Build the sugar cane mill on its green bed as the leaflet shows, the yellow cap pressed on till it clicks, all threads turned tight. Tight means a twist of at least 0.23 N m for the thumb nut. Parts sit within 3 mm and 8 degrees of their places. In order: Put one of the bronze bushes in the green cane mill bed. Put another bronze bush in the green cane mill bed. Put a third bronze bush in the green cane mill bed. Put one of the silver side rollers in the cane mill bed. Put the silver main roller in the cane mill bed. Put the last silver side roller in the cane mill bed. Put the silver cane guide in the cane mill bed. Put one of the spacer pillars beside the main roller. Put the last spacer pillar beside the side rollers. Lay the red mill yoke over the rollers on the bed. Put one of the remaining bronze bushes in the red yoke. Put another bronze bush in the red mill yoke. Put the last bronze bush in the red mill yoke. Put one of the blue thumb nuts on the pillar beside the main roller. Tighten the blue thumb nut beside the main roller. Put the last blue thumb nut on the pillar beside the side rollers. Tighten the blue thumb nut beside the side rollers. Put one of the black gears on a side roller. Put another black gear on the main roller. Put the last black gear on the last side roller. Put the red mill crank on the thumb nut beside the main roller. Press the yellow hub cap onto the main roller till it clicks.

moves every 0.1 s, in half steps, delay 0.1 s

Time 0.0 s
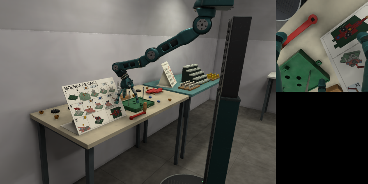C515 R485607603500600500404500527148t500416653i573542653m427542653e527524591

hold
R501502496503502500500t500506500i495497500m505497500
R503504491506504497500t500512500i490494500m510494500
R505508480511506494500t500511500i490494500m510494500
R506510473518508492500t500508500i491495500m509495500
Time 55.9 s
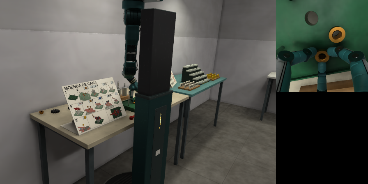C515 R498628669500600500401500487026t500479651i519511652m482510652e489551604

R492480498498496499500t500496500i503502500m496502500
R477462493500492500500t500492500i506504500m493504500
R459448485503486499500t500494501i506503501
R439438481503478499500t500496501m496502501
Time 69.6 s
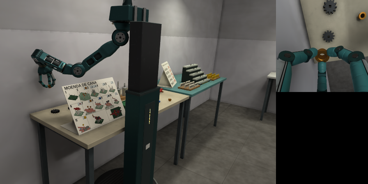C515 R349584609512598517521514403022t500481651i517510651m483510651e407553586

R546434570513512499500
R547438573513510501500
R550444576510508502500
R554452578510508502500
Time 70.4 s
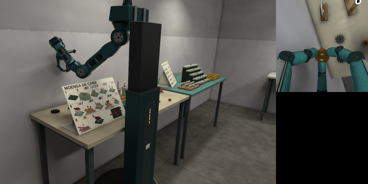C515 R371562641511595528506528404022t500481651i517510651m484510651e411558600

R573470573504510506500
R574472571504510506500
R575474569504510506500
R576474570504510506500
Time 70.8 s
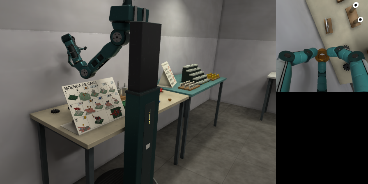C515 R386556656508595530497530405022t500481651i517510651m484510651e416560610

R576474570503510503500
R575474569503510503500
R575474569504510506500
R577474568504510506500
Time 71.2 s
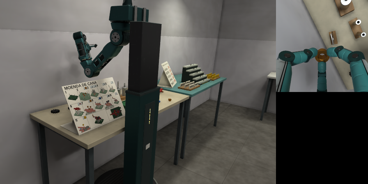C515 R400551670507595531490531406022t500481651i517510651m484510651e421560621

R577474568505510504500
R577474568505510504500
R577474568504510506500
R576472566502510505500
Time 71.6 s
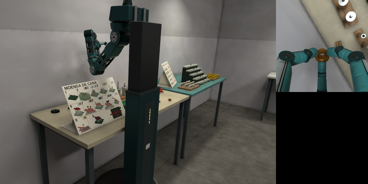C515 R418545686505594533481533408022t500481651i517510651m484510651e428558633

R570474559503510503500
R561478550503508503500
R545482537503506503500
R529488523
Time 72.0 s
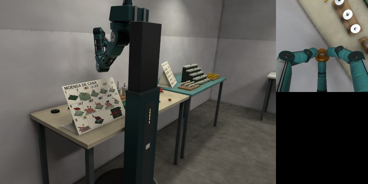C515 R433540699504594534474534410022t500481651i517510651m484510651e436555645

R513494510
hold
R500500500
hold
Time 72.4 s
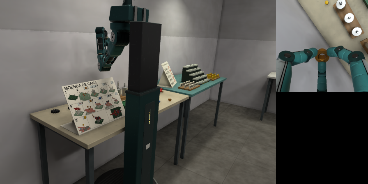C515 R435539701504594534473534410022t500481651i517510651m484510651e439553648

B499500499
B490500489
B476501472
R508496497499500502500 B461502455
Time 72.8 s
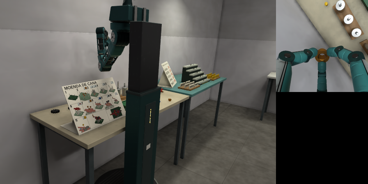C515 R438539701505594534471534410022t500481651i517510651m484510651e440554648

B454502447
B457502451
R504498495 B468501463
B484500482
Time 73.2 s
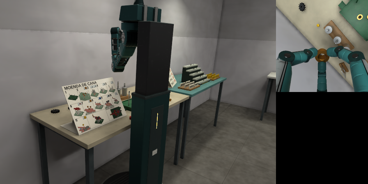C515 R474538694508594533458534416022t500481651i517510651m484510651e464553644

R477506509
hold
hold
hold
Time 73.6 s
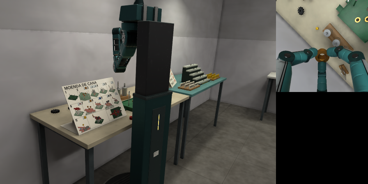C515 R474539695510594533457534416022t500481651i517510651m484510651e469553642

hold
hold
hold
R495502503
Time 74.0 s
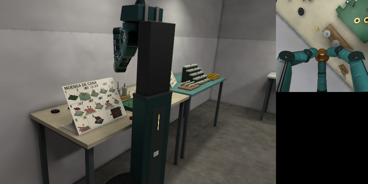C515 R475538693509594533457534416022t500481651i517510651m484510651e469553642

hold
Ri465481473m533481475
R505500497
R505508495
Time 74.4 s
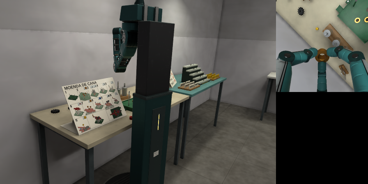C515 R475539694509594533457534416022t500481651i517510651m483510651e469553642

R508520494498502502500
R517534489495506503500
R527548482495508503500
R537564472493508503500
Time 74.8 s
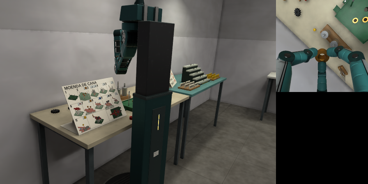C515 R478544692509595531454531417022t500481651i517510651m483510651e471556640

R543576465491510504500
R543582463488512506500
R543582463488512506500
R544584461488512506500
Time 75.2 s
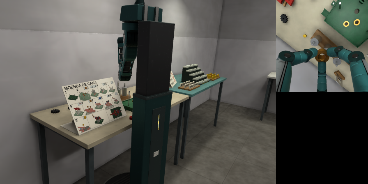C515 R486558686508597525448525418022t500481651i517510651m483510651e479567630

R542584458491512504500
R541582456491512504500
R543582456489512504500
R542584458488512506500
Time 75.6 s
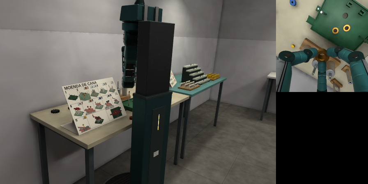C515 R496578675506599516439516422022t500481651i517510651m483510651e487576616

R540584460490512506500
R540584460491512504500
R538584459489512504500
R538586459489510504500
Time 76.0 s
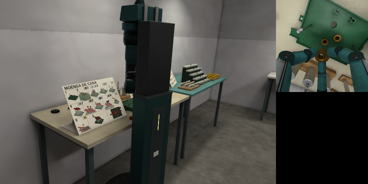C515 R505597667503600507432508427022t500481651i517510651m483510651e492582601

R535584463491510504500
R530578468493510503500
R522566476495506503500
R513548489
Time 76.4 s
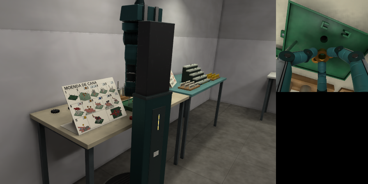C515 R511614659500600500427501432022t500481651i517510651m483510651e494584588

R505528497
R500512498
hold
hold
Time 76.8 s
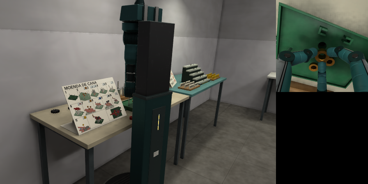C515 R513619658500600500427500432022t500481651i517510651m483510651e493585585

R502512500500502498500
R502524498
R503534497
R502534498
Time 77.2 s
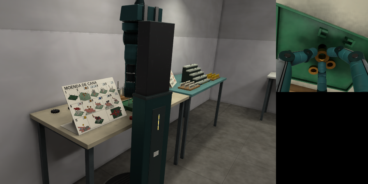C515 R513623658501600500426501432022t500481651i517510651m483510651e493585584

R502528498
R502518500
R500508500
hold
